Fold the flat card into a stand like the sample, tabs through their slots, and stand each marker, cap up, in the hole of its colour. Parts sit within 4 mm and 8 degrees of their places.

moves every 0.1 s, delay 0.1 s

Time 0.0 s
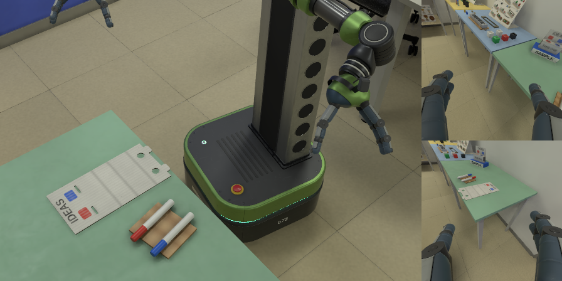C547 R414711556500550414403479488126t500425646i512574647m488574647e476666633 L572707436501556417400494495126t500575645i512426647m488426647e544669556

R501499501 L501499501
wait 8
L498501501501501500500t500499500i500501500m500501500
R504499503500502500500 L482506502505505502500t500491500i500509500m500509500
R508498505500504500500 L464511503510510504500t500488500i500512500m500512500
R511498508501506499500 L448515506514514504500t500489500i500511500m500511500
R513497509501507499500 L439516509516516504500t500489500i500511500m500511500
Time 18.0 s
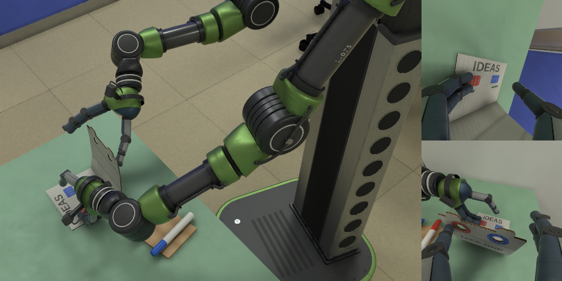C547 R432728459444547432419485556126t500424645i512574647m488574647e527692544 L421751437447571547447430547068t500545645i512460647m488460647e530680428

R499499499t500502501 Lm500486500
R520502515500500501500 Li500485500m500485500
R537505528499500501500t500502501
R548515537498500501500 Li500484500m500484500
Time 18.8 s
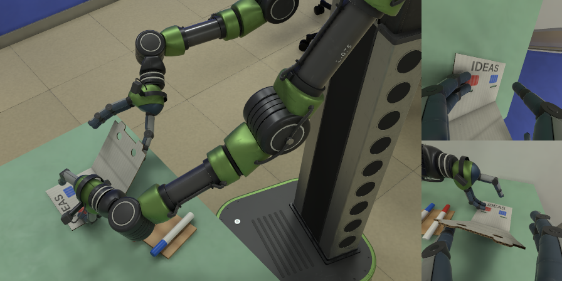C547 R447736470443545431419484557126t500426646i512574647m488574647e541692550 L421750437447571547447430547075t500545645i512453647m488453647e530680428

R526541518t500499499 L529454521i500497499m500497499
R520539514 L542460531i500509500m500509500
R516536512 L550470538i500512500m500512500
R511527509 L554485541
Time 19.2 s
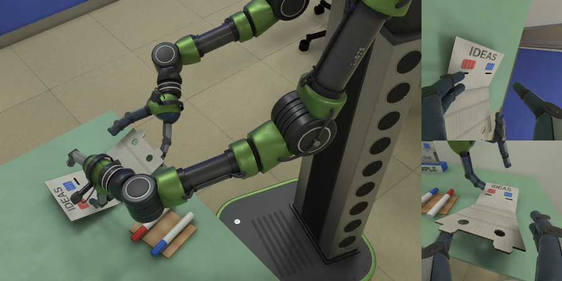C547 R455749476442542430419484557126t500425645i512574647m488574647e548691553 L429738443447571546447430547079t500545645i512448646m488448646e545687434

L555499542m500505500
L552514539
L546525534
L535533525
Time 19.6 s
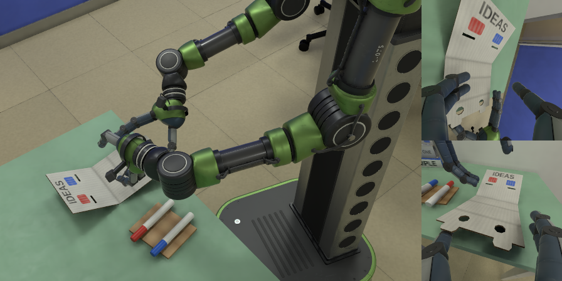C547 R457754477442542430419484557126t500425645i512574647m488574647e548691552 L446738455447571546447430547073t500545645i512455646m488455646e564692442

L524536517
L513537509
L506534505
L503525502
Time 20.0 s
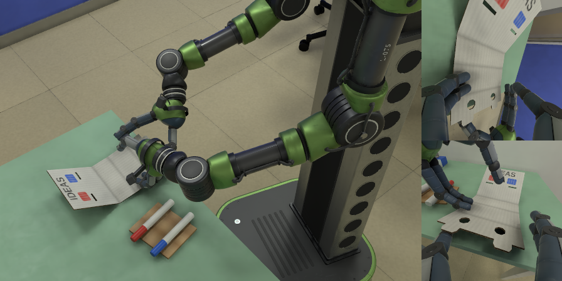C547 R457754477442543430419484557126t500425645i512574647m488574647e548691552 L453748460447571547447429547071t500545645i512455646m488458646e571692444

Lm500496501
Li500497501
Rt500499500 Li500494502m500491502
Li500492502m500489501
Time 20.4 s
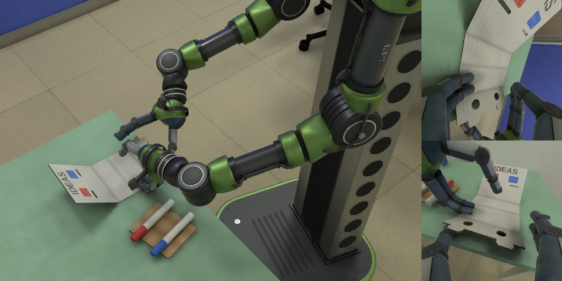C547 R457754477442542430419484557126t500425645i512574647m488574647e548690552 L453752460447571546447430547065t500545645i512462645m488463646e570692443

Li500490502m500487501
L501506502i500489502m500486501
R499499500 Li500488502m500485501
R495498500 Li500487501m500484500
R491497500 Li500486501m500483500
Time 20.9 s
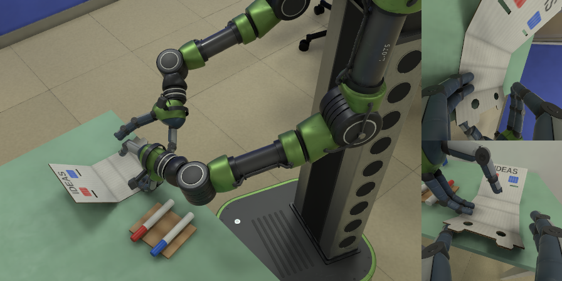C547 R457754477442542430419483557126t500424645i512574647m488574647e548691552 L453752460447571546447430548066t500545645i512461646m488462647e570692443

R489494498t500501501 Li500486501m500482500
R488493495 Li500485501m500481499
R487492493t500504502 Li500484501m500480499
R487494491t500506503 Li500483500m500479499
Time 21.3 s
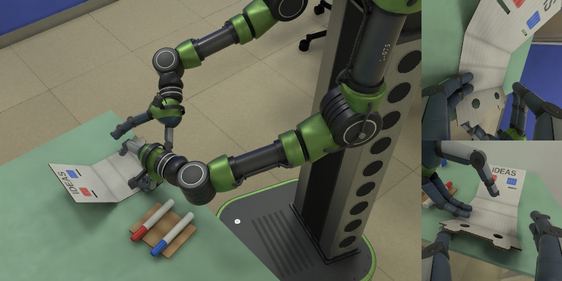C547 R455753477443543430419484556126t500420644i512574647m488574647e547691552 L453751460447571546447430548067t500545645i512460646m488461647e570692443

R487496491t500507503 Li500483500m500479499
R489498492t500508504 Li500482500m500479498
R493499495t500509504 Li500482500m500478498
R498500499t500509504 Li500482500m500478498
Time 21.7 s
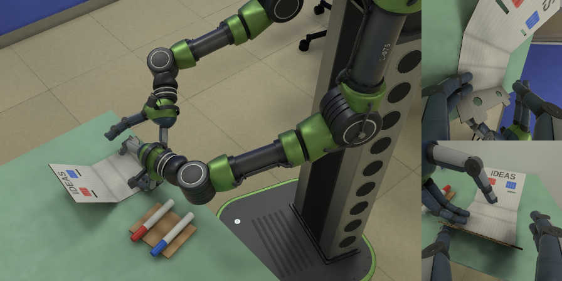C547 R452751475443543429419484556126t500421644i512574647m488574647e544691551 L453751460447571546447430548069t500545645i512459647m488459647e570692443

R504502504t500510503 Li500481499m500478498
R509504508 Lm500477498
R514508512t500508502 Li500480499
R515510512 L502505501m500477498
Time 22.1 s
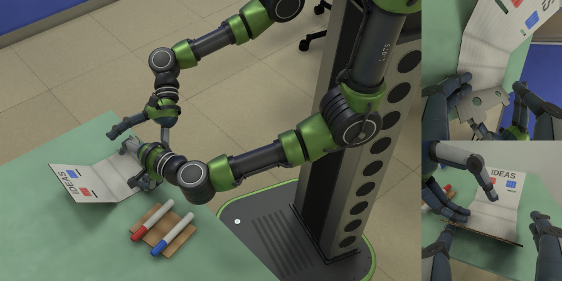C547 R453752476443543430419484556126t500427646i512574647m488574647e545691551 L453751461447571546447430548070t500545645i512458647m488458646e570692443

R512508509 L502494501i500480499m500477498
R507505505500501500500t500501501 L502484497502500501500i500480499m500477498
Rt500499500 L501479488503500505500m500479498
Rt500498500 L499480477505499509500i500488498m500486498
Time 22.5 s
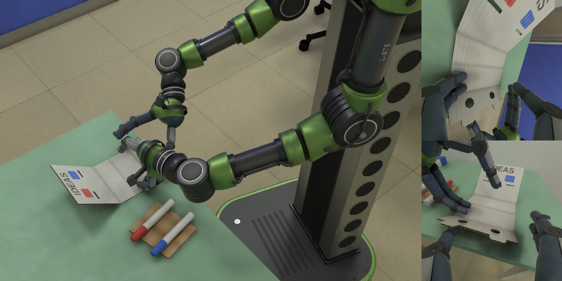C547 R457754479442542430419484557126t500430647i512574647m488574647e548691552 L453749460447571547447429547082t500545645i512446647m488445646e571692444

Rt500497499 L498485464505499511500i500502500m500496499
Rt500496499 L497492455505498511500i500513500m500512501
Rt500496499 L497496449505498510500i500516501m500518502
Rt500497499 L498498446505498510500m500517501
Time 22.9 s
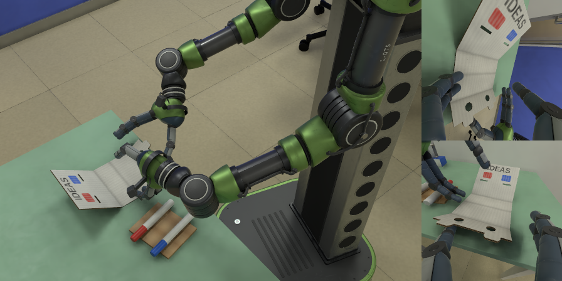C547 R457754479442542430420484557126t500427646i512574647m488574647e549691552 L452744450439562550455422542083t500545645i512447646m488442645e570692443

L498499445504499510500
L499500451498504513500i500503500m500505500
L499499467482516521500
L500500483465527529500
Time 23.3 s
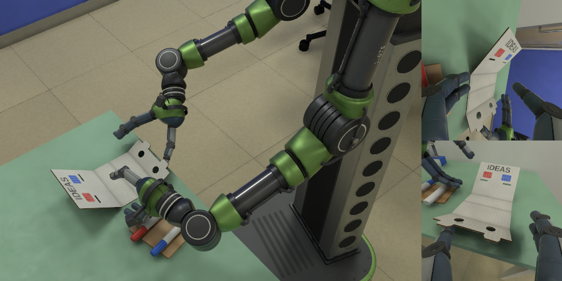C547 R457754479442543430420484557126t500425646i512574647m488574647e549691552 L450744434433553552465416541072t500545645i512455647m488455646e562691438

L500499494454535535500
L500499498449539538500
L501499500447541539500
L501499501446542539500
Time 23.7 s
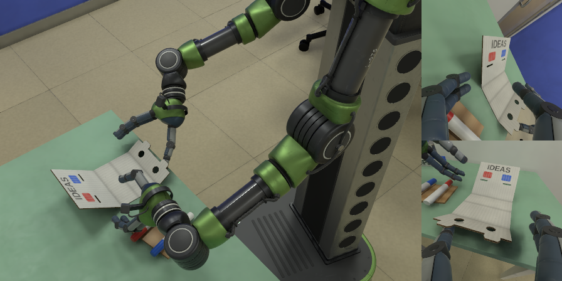C547 R457754479442543430420484557126t500425646i512574647m488574647e549691552 L450744431431552551514441580072t500545645i512456647m488456646e553689431

L501499501446542538500
L498504502452537534500
L492517503467526523500
L488525504
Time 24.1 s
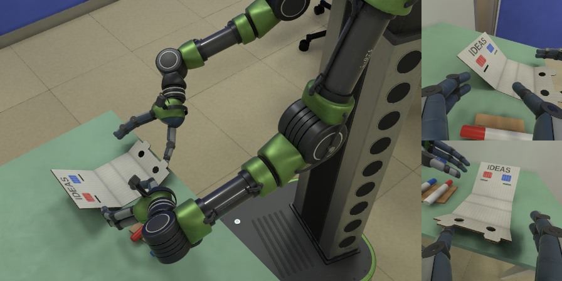C547 R457754479442542430420484557126t500425646i512574647m488574647e549690552 L449746431431552551563508577072t500545645i512456647m488456646e547687429

L489522503
hold
hold
L500501501
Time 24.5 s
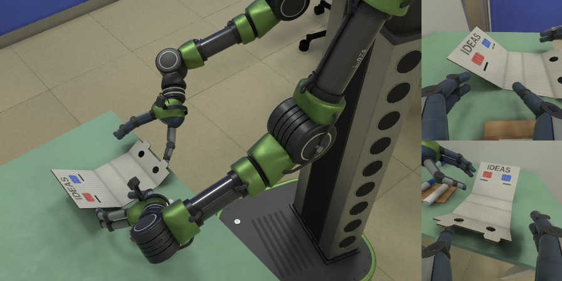C547 R457755479442543430420484557126t500425646i512574647m488574647e549691552 L447751432432552552567515573072t500545645i512456647m488456646e543686428

hold
hold
L506494494
L510490488
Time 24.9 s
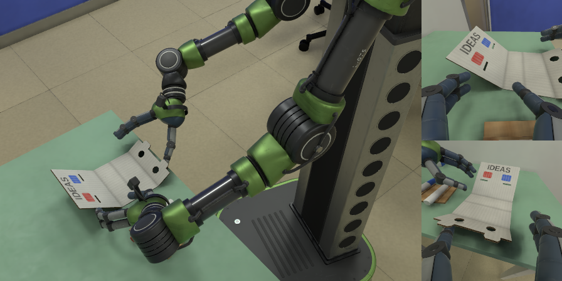C547 R457754479442542430420484557126t500425646i512574647m488574647e549690552 L447751432432552552567515573072t500545645i512456647m488456646e543685428

L510494487
L507503492500499501500
hold
L502505499
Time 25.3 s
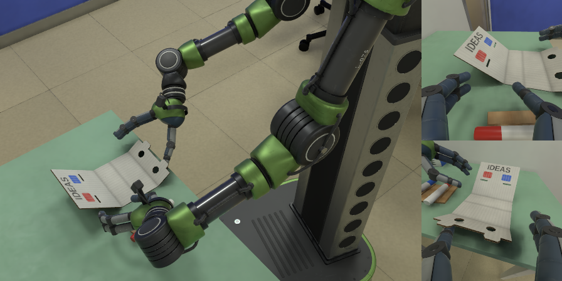C547 R457754479442542430420484557126t500425646i512574647m488574647e549691552 L449750428432552551567515573072t500545645i512456647m488456646e544686427

L501502500
hold
hold
hold
L492504506
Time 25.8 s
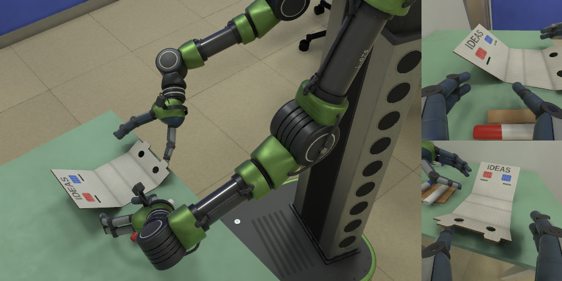C547 R457754479442542430420484557126t500425646i512574647m488574647e549691552 L449751428431552551566515573072t500545645i512456647m488456646e544686427

L483509512
L475513517
L474515518
L480515514
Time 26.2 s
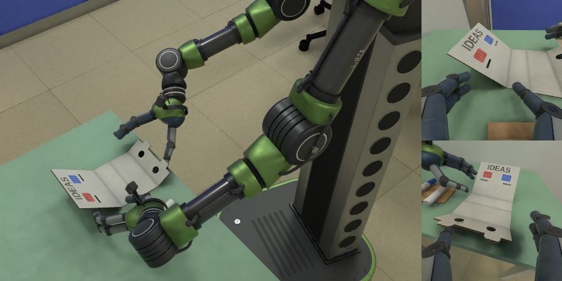C547 R457754479442543430420484557126t500425646i512574647m488574647e549691552 L443755432431552551566515573072t500545645i512456647m488456646e538683426

L489513509498500500500
L496507506494503504500
L500502505490506507500
L500501506486509510500t500501501
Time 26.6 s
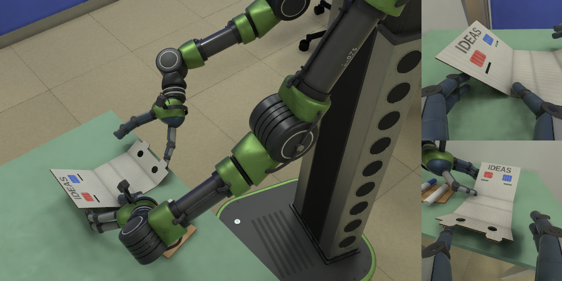C547 R457754479442542430420484557126t500425646i512574647m488574647e549690552 L440756434431551551568519571071t500544645i512456647m488456646e534681425

L500500506484510512500
R500502496 L500499506484511512500
R502503493500499500500 L500499507483510513500t500503501
R503505489 L500500507483510513500
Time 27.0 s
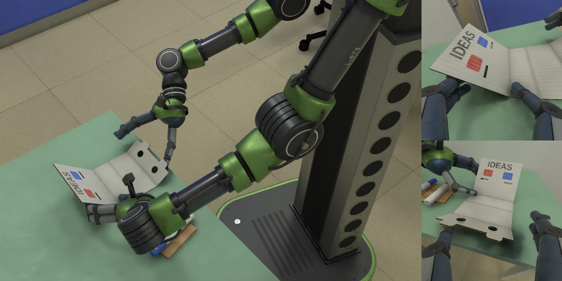C547 R457755478442542430420484557126t500425646i512574647m488574647e548691552 L440755436431550552572534561070t500543645i512456647m488456646e536683427

R503503488 L501500508483510513500t500504501
R498494488502499498500 L501500508483510513500t500505501
R491482487503500496500 L501500508483510514500t500506501
R484474485506500494500 L501500508483510514500t500508501
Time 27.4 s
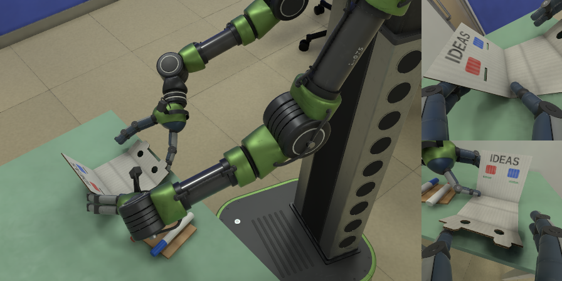C547 R457754474443544430419485556126t500424646i512574647m488574647e547691553 L440753438431550552572554544068t500541645i512456647m488456646e541686431

R479472483508501492500 L502500508484510513500
R476474481509501491500t500501500 L503501506487507509500t500511500
R474477480510501490500 Lt500512500
R473481479511502489500 L503503503495502503500t500514500i500501500
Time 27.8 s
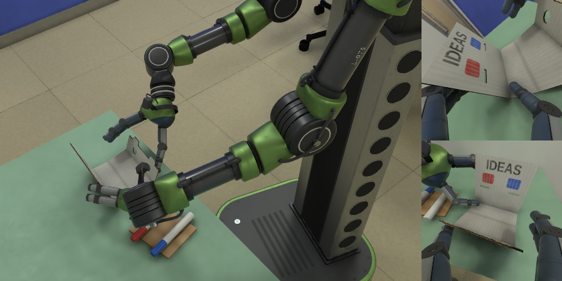C547 R452747470447554434418487555126t500423645i512574647m488574647e543691551 L440752440430549552568566531066t500539646i512456647m488456646e544687433

R473485479511502489500t500503501 L503503502t500515499
R473490479512503489500 Lt500516499
R474495480511503489500t500504502 Lt500517499
R477499482511503490500t500504502 Lt500517499
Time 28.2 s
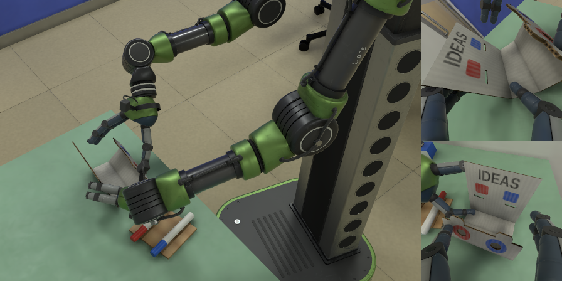C547 R444743464454567442417490555126t500423644i512574647m488574647e532692547 L440751440429548551567568529067t500540645i512456647m488456646e545687434

R480501484510503491500t500504502 Lt500518499
R485503487508502493500t500504502 Lt500518499
R488503490507502495500t500504502 Lt500519499
R493504494 Lt500519499
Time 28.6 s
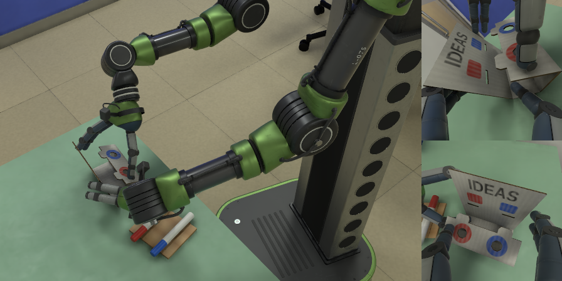C547 R438743460460576449417493555126t500425646i512574647m488574647e521691540 L440751440429548551567568529068t500541645i512456647m488456646e545687434

Lt500520498
Rt500503501 Lt500521498
hold
Lt500521498
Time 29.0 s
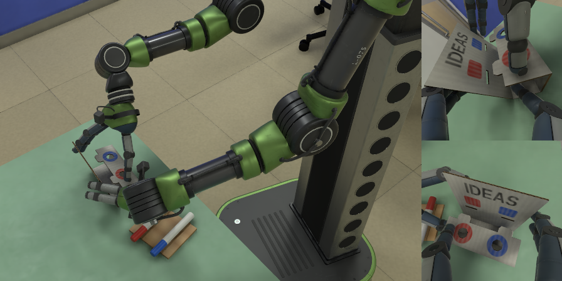C547 R436743458462578451417494556126t500425646i512574647m488574647e518690538 L440751440429548551567568529069t500543645i512456647m488456646e545687434

Lt500522498
R500503500 Li500499500
R498503498 L505506502498501500500t500522498
R495503497 L505506503497502501500t500523498
R493503495 L505505504496503502500
R493503495t500502501 L505505504496503502500t500523498
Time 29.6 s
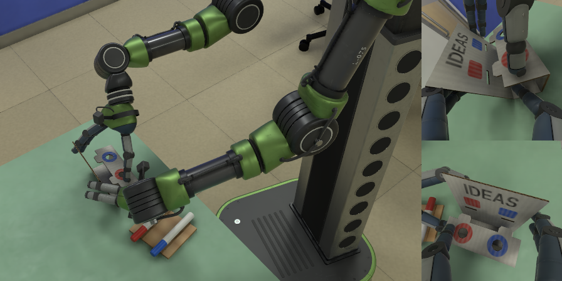C547 R436743458462578451417494556126t500425646i512574647m488574647e517690538 L440751440429548551567569528070t500543645i512456647m488456646e545687434

Lt500524497
R497502498t500502500
L505507503
hold
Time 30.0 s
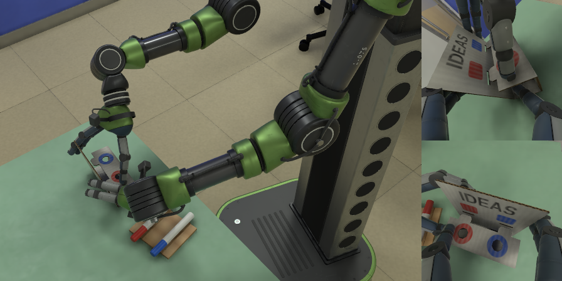C547 R434743457462579451417494556126t500425646i512574647m488574647e515690537 L440751440429547552566571525071t500544645i512456647m488456646e546688435

Rt500502501 Lt500524497
hold
L505507503498501500500
L506506504496502501500
L506506505493504503500t500525497
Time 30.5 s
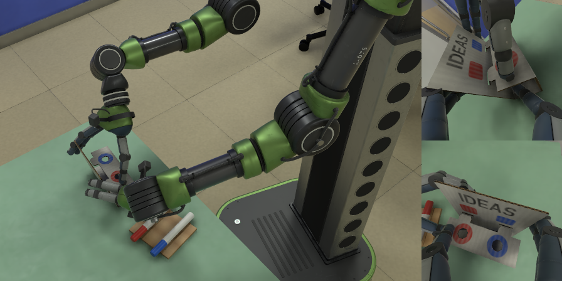C547 R434743457461578451417494556126t500425645i512574646m488574647e515690537 L440750440429547552565572525071t500544645i512456647m488456646e546688435

L506506506493504503500
L506506506493504503500i500501500
R501504500
R500505500i500499501 L506507504
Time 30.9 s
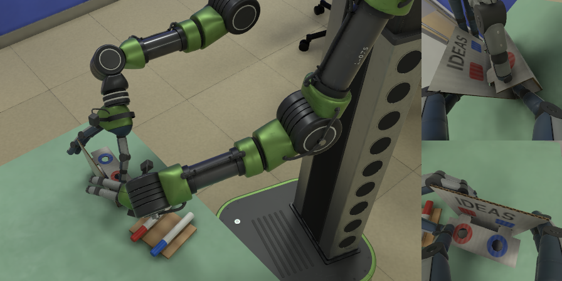C547 R434743457461578452417494556126t500425645i512575646m488574647e515690537 L440750441429547552563575519072t500544646i512455646m488456646e548688435

Rt500502502i500498501 L505507504497501500500
R500506500 Lt500525496
R500507499
L505507504497501499500t500526496
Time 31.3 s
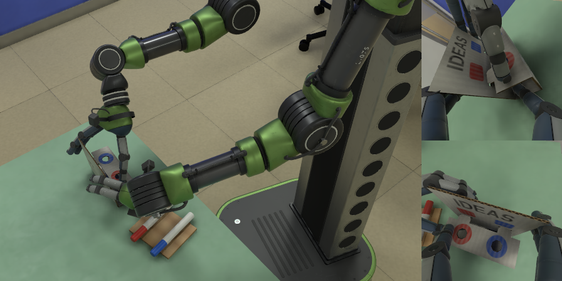C547 R434743457462578451417494556126t500424646i512575646m488574647e515690537 L440750441428546552562577517071t500544646i512456646m488456646e548688436

R501507499i500498501 L506507505495502500500
Rt500504501 L506507505495503501500
Ri500497501 L506507505495502501500
hold
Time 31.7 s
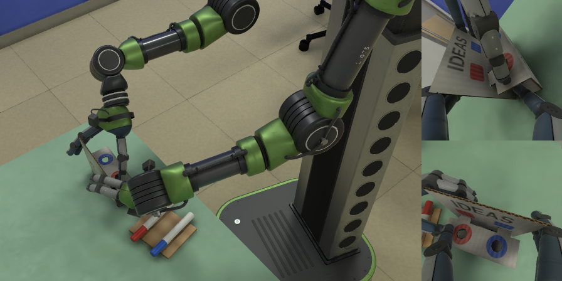C547 R433744457462578451417495556126t500424646i512575646m488574647e515690537 L440750441428546552561578515072t500545645i512456646m488456646e549689436

R501506500502500501500t500504501
hold
Li500501501
hold
Rt500505502 L505507504497501499500
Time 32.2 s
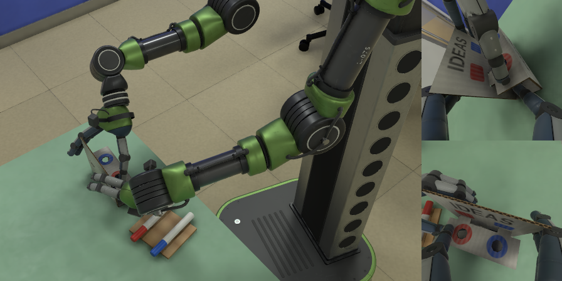C547 R433744457462578451417496556126t500424645i512574646m488574647e514690537 L440750441428546552560579514072t500545645i512455647m488456646e549689436

L506507505494503501500i500502500
L507506507491505503500
R500505499 L507506507491505503500i500503500
R499505498
R497505497
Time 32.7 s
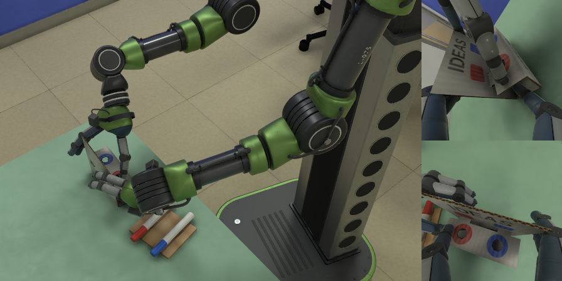C547 R434744457462578451418496556126t500424645i512574646m488574647e515690537 L441749442428545553557582508072t500546645i512456647m488456646e551689437

R496506496t500505502
R496506496 L504508504496500499500t500524497
R496506496 Li500501500
Rt500506503
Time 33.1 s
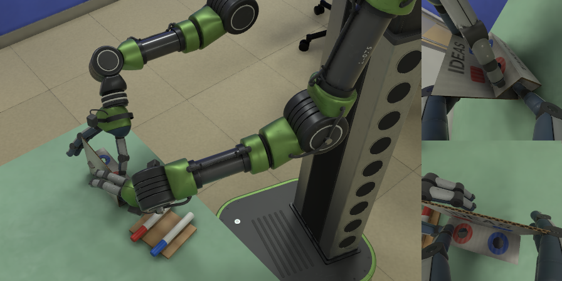C547 R433744456462578450417496556126t500424645i512574646m488574647e513689536 L441749442428545553557582507073t500546645i512456647m488456646e551689437

hold
Ri500497502
hold
Rt500507503 Lt500523497i500501499
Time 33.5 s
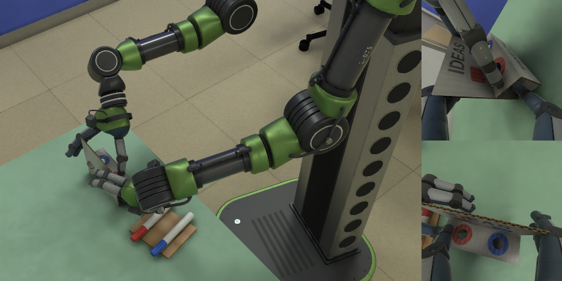C547 R432744456463578450417496556126t500424645i512574646m488574647e513689536 L441749442428545553557582507072t500546645i512457647m488456646e551689437

hold
hold
R500502499 L503505502500498496500i500499500
R502497500t500508503i500495502 L501502500504495492500
R508488505 L502498497506494491500
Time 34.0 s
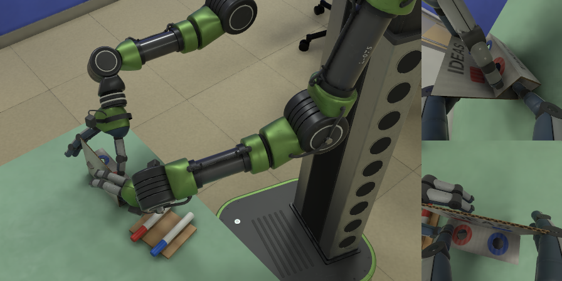C547 R432744456463578450417496556126t500424645i512575646m488574647e513689536 L441749442428545553557582507072t500546645i512457646m488456646e551689437

R516479512 L505495495
R526472520t500501500 L514488485t500519497
R533472526t500496498i500500499 L524480472t500515497
R529478523t500494498i500502499 L532470466t500508498
